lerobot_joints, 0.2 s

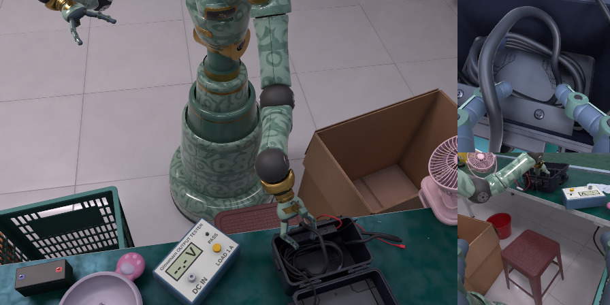R joints 29 42 -5 119 115 -75 48, 351 -100 268, 5 97 -24, 100 -6 -3, 83, tips 0 -50 96, 0 49 97. L joints 32 27 22 78 -17 -79 122, 425 529 84, 22 67 -71, 90 -43 -12, 28, tips 0 19 97, 0 -19 97. Torso joints 326. Camera 806 612 850, -49 -35 -80, -59 80 1
{"right_j1.pos": 29.0, "right_j2.pos": 42.4, "right_j3.pos": -5.2, "right_j4.pos": 119.0, "right_j5.pos": 114.6, "right_j6.pos": -74.8, "right_j7.pos": 48.5, "right_grip.pos": 100, "right_thumb_x.pos": 0.0, "right_thumb_y.pos": -49.5, "right_thumb_z.pos": 96.4, "right_index_x.pos": 0.0, "right_index_y.pos": 49.0, "right_index_z.pos": 96.9, "left_j1.pos": 31.7, "left_j2.pos": 26.8, "left_j3.pos": 21.7, "left_j4.pos": 78.0, "left_j5.pos": -17.1, "left_j6.pos": -78.6, "left_j7.pos": 122.1, "left_grip.pos": 33, "left_thumb_x.pos": 0.0, "left_thumb_y.pos": 19.4, "left_thumb_z.pos": 96.6, "left_index_x.pos": 0.0, "left_index_y.pos": -19.2, "left_index_z.pos": 96.8, "t1.pos": 326.2}

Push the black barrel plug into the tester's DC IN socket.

{"right_j1.pos": 29.0, "right_j2.pos": 42.4, "right_j3.pos": -5.2, "right_j4.pos": 119.0, "right_j5.pos": 114.6, "right_j6.pos": -74.8, "right_j7.pos": 48.5, "right_grip.pos": 100, "right_thumb_x.pos": 0.0, "right_thumb_y.pos": -49.5, "right_thumb_z.pos": 96.5, "right_index_x.pos": 0.0, "right_index_y.pos": 49.0, "right_index_z.pos": 96.9, "left_j1.pos": 30.8, "left_j2.pos": 27.2, "left_j3.pos": 22.5, "left_j4.pos": 78.7, "left_j5.pos": -16.4, "left_j6.pos": -78.6, "left_j7.pos": 121.5, "left_grip.pos": 33, "left_thumb_x.pos": 0.0, "left_thumb_y.pos": 19.4, "left_thumb_z.pos": 96.0, "left_index_x.pos": 0.0, "left_index_y.pos": -19.6, "left_index_z.pos": 97.2, "t1.pos": 326.2}
